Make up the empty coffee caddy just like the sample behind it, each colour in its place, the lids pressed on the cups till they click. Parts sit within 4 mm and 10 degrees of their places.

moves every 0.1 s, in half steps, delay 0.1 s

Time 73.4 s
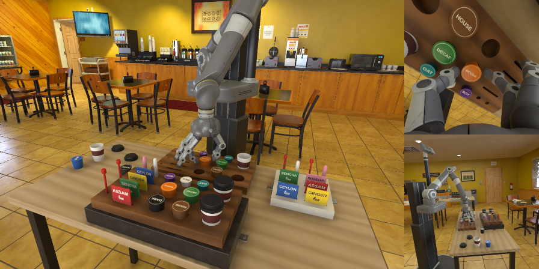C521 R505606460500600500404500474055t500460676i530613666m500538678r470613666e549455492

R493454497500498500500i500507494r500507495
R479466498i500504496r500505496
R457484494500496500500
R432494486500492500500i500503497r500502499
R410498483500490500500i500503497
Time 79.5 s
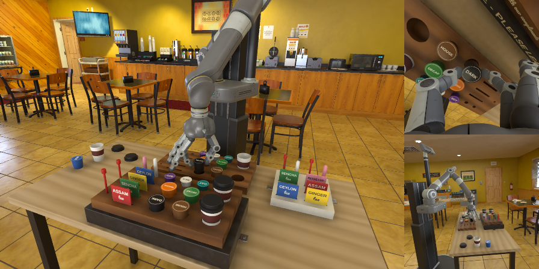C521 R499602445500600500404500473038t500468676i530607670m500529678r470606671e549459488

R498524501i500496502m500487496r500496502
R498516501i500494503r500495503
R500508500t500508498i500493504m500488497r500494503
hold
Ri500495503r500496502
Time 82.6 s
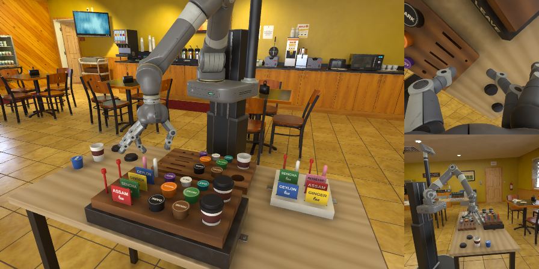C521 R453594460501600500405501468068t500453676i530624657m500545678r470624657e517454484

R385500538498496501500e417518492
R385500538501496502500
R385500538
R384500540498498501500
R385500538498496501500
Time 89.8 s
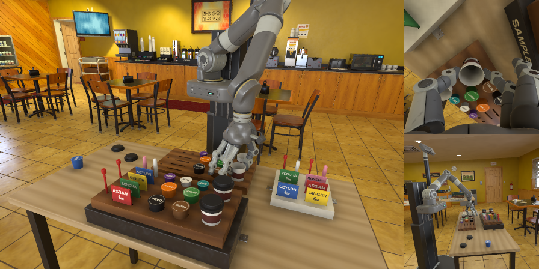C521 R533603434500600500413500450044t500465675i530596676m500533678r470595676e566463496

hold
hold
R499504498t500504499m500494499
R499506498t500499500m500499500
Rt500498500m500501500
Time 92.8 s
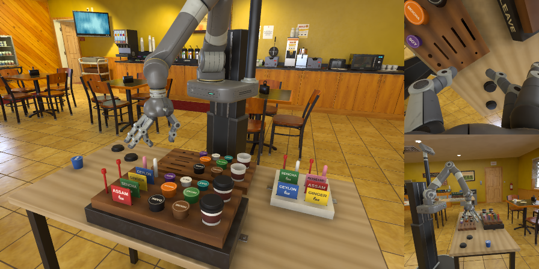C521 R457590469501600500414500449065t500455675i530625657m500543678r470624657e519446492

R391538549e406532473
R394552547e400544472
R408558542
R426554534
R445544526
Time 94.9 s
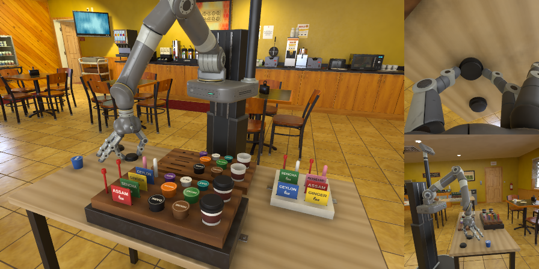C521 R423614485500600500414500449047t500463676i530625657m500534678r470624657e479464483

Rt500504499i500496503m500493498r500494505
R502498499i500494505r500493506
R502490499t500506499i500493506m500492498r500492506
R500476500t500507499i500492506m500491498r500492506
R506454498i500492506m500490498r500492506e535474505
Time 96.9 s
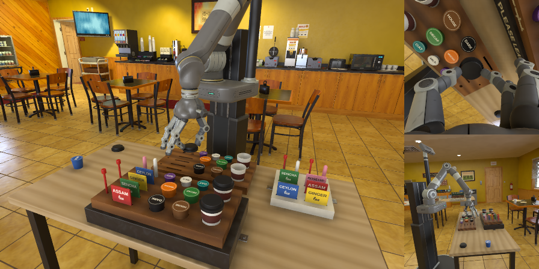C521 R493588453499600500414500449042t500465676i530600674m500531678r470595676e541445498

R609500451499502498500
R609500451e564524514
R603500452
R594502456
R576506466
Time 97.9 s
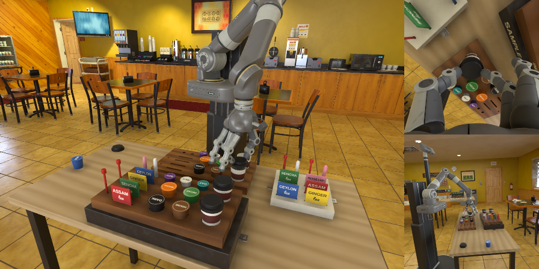C521 R534593434500600500413500450042t500465676i530595676m500531678r470595676e565457501

R498506501500500500500
hold
hold
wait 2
R498500501
R496502501
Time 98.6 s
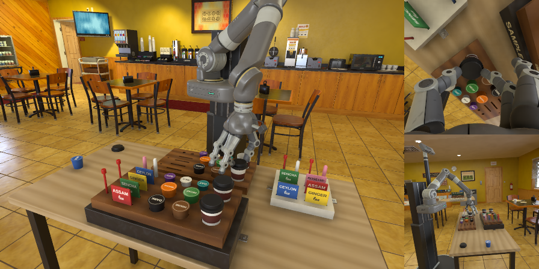C521 R534594434500600500413500450042t500465676i530595676m500531678r470595676e565458500

R496510501
R498516501
R500516500
R500516500
R501518502e507516493
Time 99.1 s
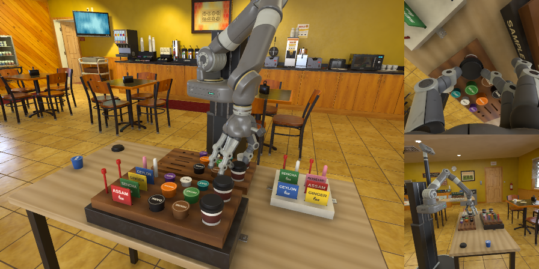C521 R533597434500600500413500450042t500465676i530595676m500531677r470595676e565459499

R501522502
R503522500
R501520502
R501508502
R501496502
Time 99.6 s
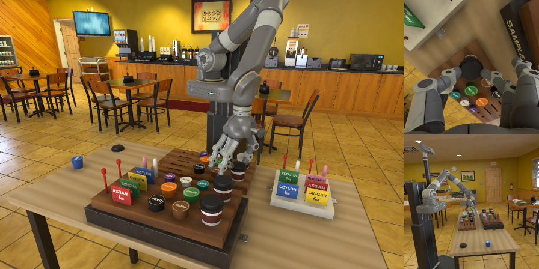C521 R533597434499600499413499450042t500465675i530595676m500530676r470595676e566460499

R500486500
R500480500
R498484501
R500494500
hold
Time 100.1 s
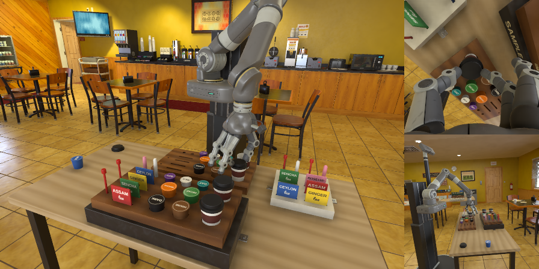C521 R533594434500600500413500450042t500465675i530595676m500531677r470595676e565458500

hold
R500510503t500506499m500491498
R500518503t500502500m500497500
R500514500t500499500m500501500
Rt500498500m500502500
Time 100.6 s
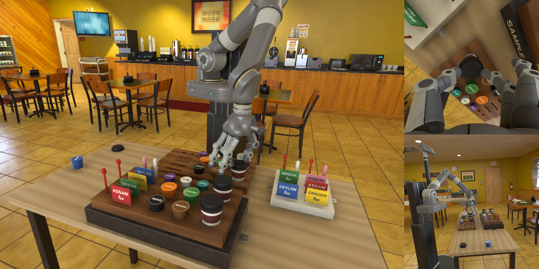C521 R533596434500600500413500450043t500465676i530595676m500531677r470595676e565459499

Rt500497500m500503500
Rt500496500m500503500
Rt500497500i500504498m500503500r500504498
Ri500515492m500503500r500516491
Rt500497500i500520488m500505500r500519489
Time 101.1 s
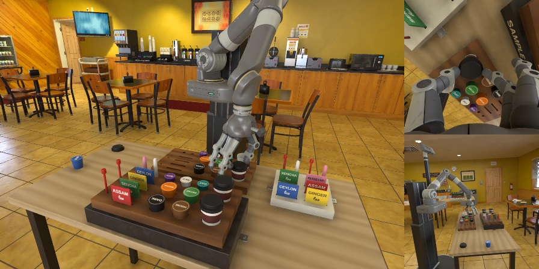C521 R533596434500600500413500450051t500461676i530596676m500535678r470595676e565459499

R498490501t500494500i500519488m500507500r500519488
R498478501i500515489r500515489
R500470500r500511492
R498472501i500506495
R486484508i500504497r500503497
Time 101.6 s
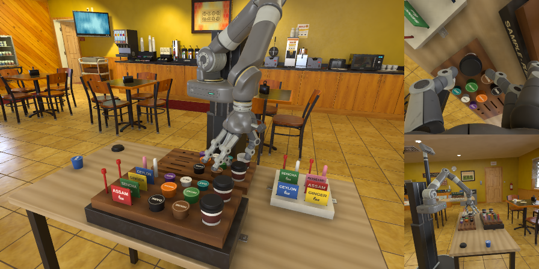C521 R533592434500600500413500450063t500456676i530621660m500542678r470621660e565457501

R468494517
R444498532500502500500r500503497e477484499
R424500541r500503497e468480496
R407500552500502500500e454476490
R395500559500504500500e443474488
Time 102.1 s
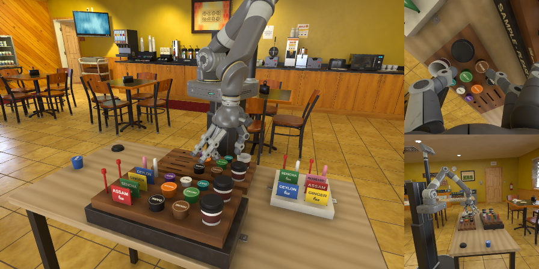C521 R519590442500600500413500451064t500455676i530625657m500542678r470621660e556451501

R390500559r500503497e438476487
R391500561e436480486
R391500561501504502500r500503497
R391500561r500503497
R391500561r500503497
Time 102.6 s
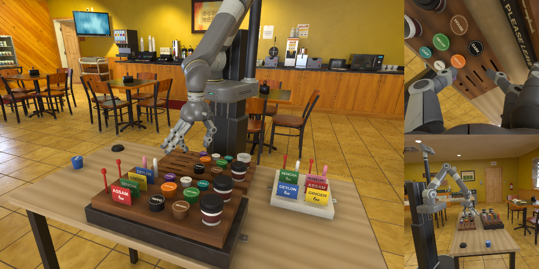C521 R492590457500600499412500453064t500455676i530625657m500542678r470619662e542446498

R390500559502504499500r500503497
R390500559r500503497e427498483
R391500561501504502500e429502486
R391500561e426504488
R391498561501504502500e423506491
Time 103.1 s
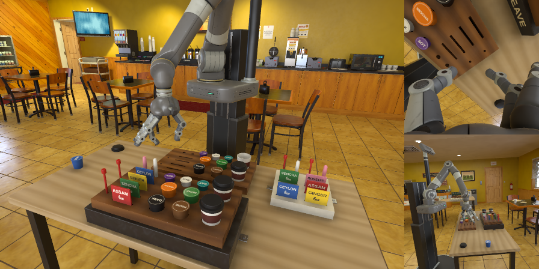C521 R462590474501600500410501456064t500455676i530625657m500542678r470616664e520444494

R391500561r500506495e419508493
R391500561500502500500e418514494
R390502559498504501500
R390508559r500505496
R391528561501502502500r500505496
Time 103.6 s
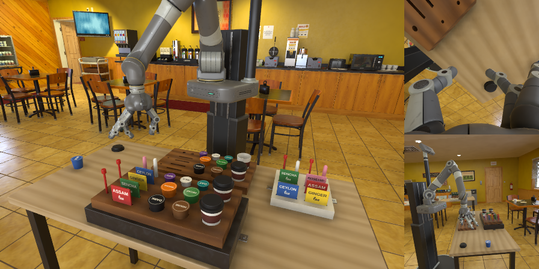C521 R432591490501600500409500458064t500455676i530625657m500542678r470618663e497446493

R395546559501504502500r500505496e400552489
R405556552r500504496e404558492
R419556544
R439550535500502503500r500503497
R458540524
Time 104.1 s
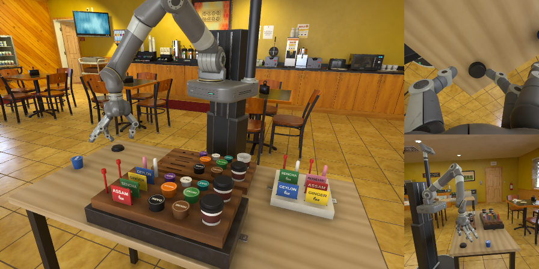C521 R405603506501600500408501460064t500455676i530625657m500543678r470622660e470460491

R480524509
R491514501r500504496
hold
R500502500500500500500r500504496
Rr500503497
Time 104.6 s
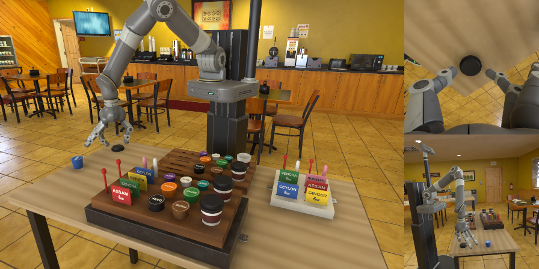C521 R399609509500600500408500461064t500455676i530625657m500543678r470622659e462466492

hold
R503502500t500504500m500496500
R504510502t500505500
R504520502m500496500
R503522500t500505500m500496500
R503516500t500505500m500496500
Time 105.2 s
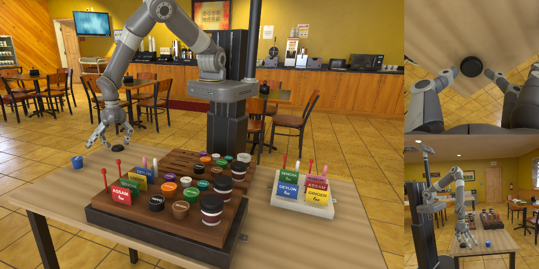C521 R400612509500600500408500461057t500459676i530625657m500539678r470621660e461467492

R501508502t500505500m500496500
Rt500505500m500496500
Rt500505500m500496500
Rt500505500m500496500
Rt500499500m500496500
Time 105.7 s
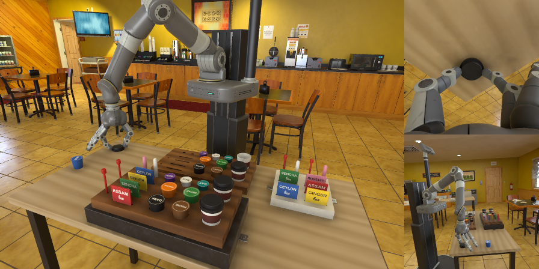C521 R400614509500600500408500461045t500466676i530625657m500534678r470621660e460468492

Rt500501500m500498500r500503497
R500500500t500504499i500497502m500493499r500501499
R500490500t500508498i500493506m500490497r500497502
R502476499t500509498i500493506m500489497r500494505
R505454497t500509498i500492506m500489497r500493505
R515436494i500492506r500495503e543460502
R535426488500502500500i500492506r500496503e562448501
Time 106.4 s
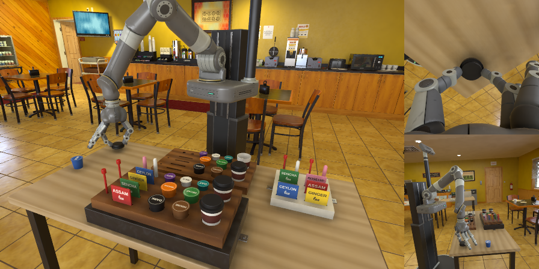C521 R401608509500600500408500461042t500466676i530617663m500532678r470613667e463464493

R558428479i500492505r500493504e576442503
R581444470500502500500i500492505r500493504e587446503
R599464463502502499500i500492505r500496502
R610484458502502499500i500492504r500495502
R614496457502504499500r500495503
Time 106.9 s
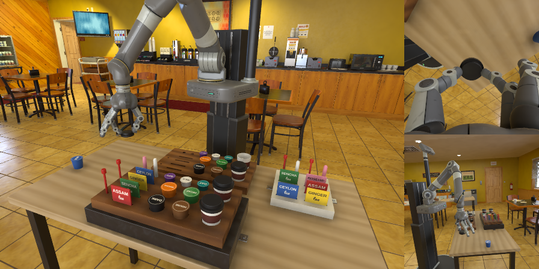C521 R421591501499600500407499463042t500467676i530604672m500532678r470604672e489447494

R615500459i500496502r500494503
R614500457500502497500i500495502r500495502e584480505
R614500457499502498500e583484508
R614502457499504498500r500497501
R615500459
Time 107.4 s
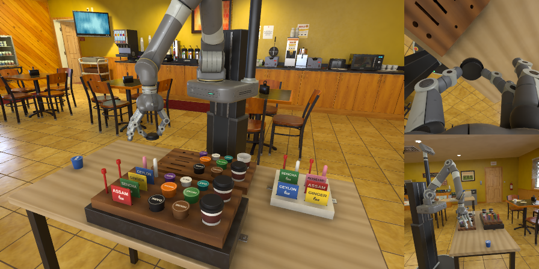C521 R450591491499600500406499465042t500467676i530596676m500532678r470596676e508442496

R613500460502502499500
R612500458502504499500
R614500457499504498500e582498523
R614500457e582502526
R613500460499502498500
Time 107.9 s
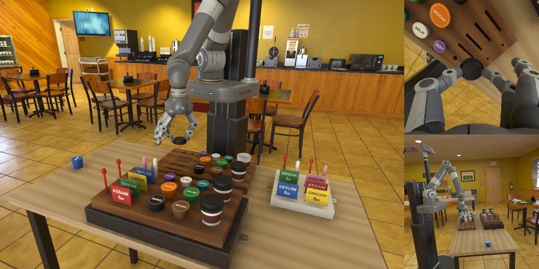C521 R481591479499600500405499469042t500467676i530595676m500532678r470595676e532440501

R612500458
R614500457499502498500
R614500457499504498500
R612500458e572522530
R611500459500502497500
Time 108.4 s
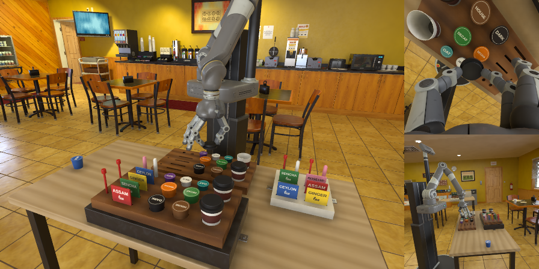C521 R512591468499600500404499471042t500467676i530595676m500532678r470595676e553442510

R606500463500504497500e549516524
R591500466e519504516
R571500472e499496506
R550500480e494494502
R531500488e496496498
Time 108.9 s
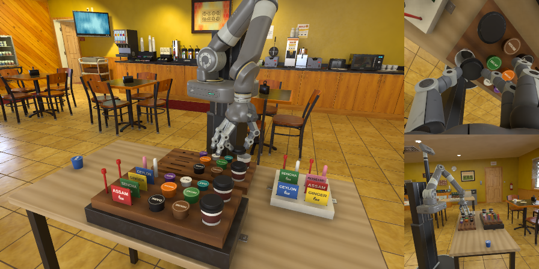C521 R539592458500600500404500473042t500467676i530595676m500532678r470595676e564446515

R514506495500502500500e493498493
R503512498e489500488
R500512500499500498500
R498506501
R498502501
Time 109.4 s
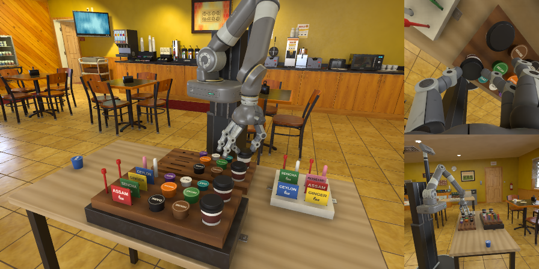C521 R543594456500600500403500474042t500467676i530595676m500532678r470595676e563446514

hold
hold
hold
R498504501
R498510501
R498516501
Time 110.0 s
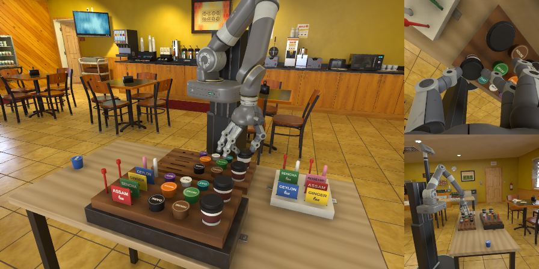C521 R543594456500600500403500474042t500467676i530595676m500532678r470595676e562446513

R500518500
R501520502
R503526500
R504530502
R502530503
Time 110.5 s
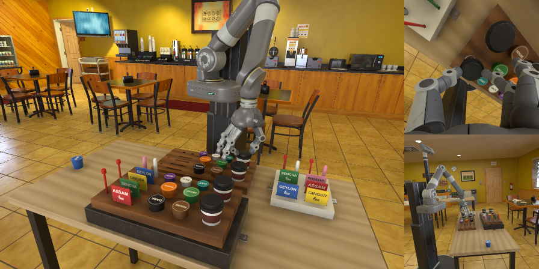C521 R542596456499600499403499474042t500467676i530595676m500532675r470595676e564448512

R502526503
R502514503
R502502503
R501492502
R500486503
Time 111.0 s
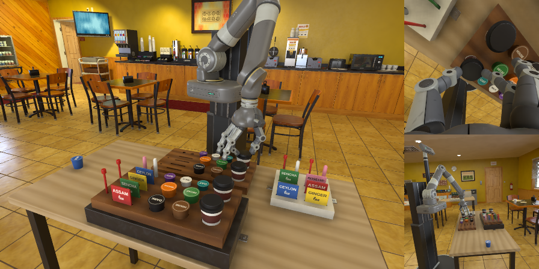C521 R543596456499600499404498474042t500467675i530595676m500532676r470595676e564448513

R498488501
hold
hold
Rm500487497
hold
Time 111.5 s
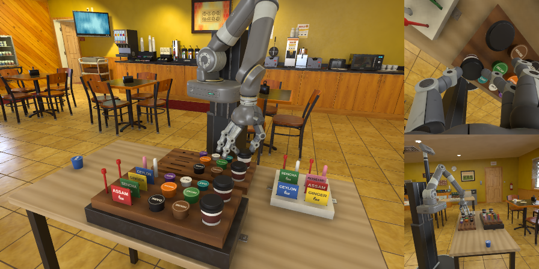C521 R543594456500600500403500474042t500467675i530595676m500532677r470595676e562446513

R500502500
R502504499
R503510500
R501516502
R498518501
R497520500
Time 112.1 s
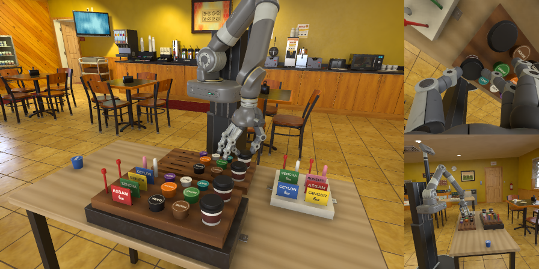C521 R543596456500600500404500474042t500467675i530595676m500532677r470595676e563447512

R501522502
R501528502m500489498
R501528502
R501524502
R501510502
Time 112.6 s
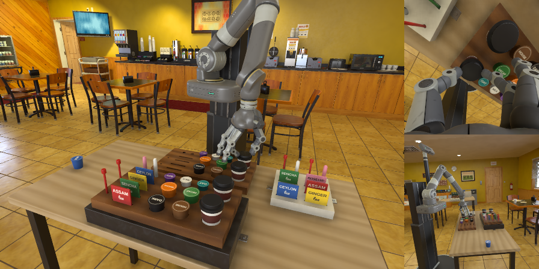C521 R543597456500600499403500474042t500467675i530595676m500532675r470595676e563448510

R500494500
R500484500
R498480501
R498486501
R500494500
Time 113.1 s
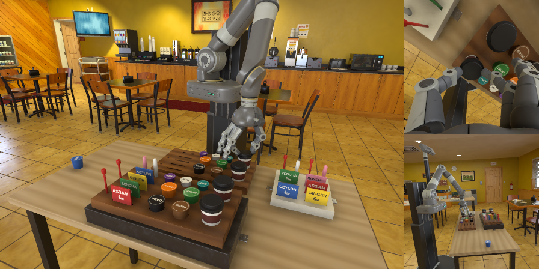C521 R543594456500600500404500474042t500467675i530595676m500532677r470595676e562446513

hold
hold
R498510501t500506499m500491498
R498518501t500502500m500497500
R498514501t500499500m500501500
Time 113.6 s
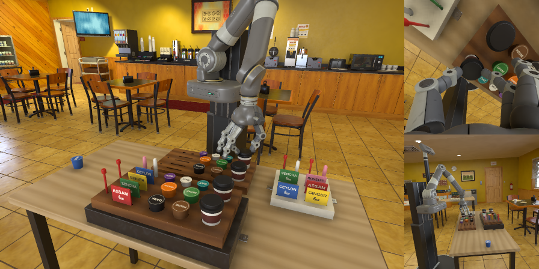C521 R543595456500600500403500474042t500467676i530595676m500532677r470595676e562447512

Rt500498500m500502500
Rt500497500m500503500
R500500500t500496500m500503500
Rt500496500i500504498r500504498
Rt500496500i500515492r500515492
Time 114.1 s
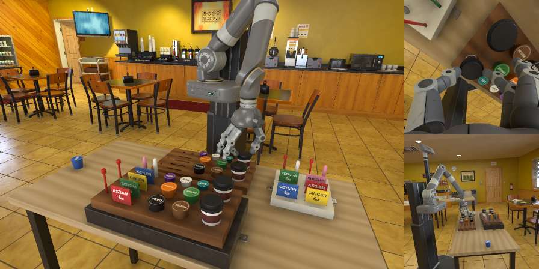C521 R543596456500600500403500474048t500464676i530595676m500536678r470595676e562447511

Ri500520489m500501500r500517491
R500498500i500519488m500501500r500516490
R500488500i500515489r500515489
R500476500i500510492r500512490e505490518
R500468500i500507494r500509493e504486524
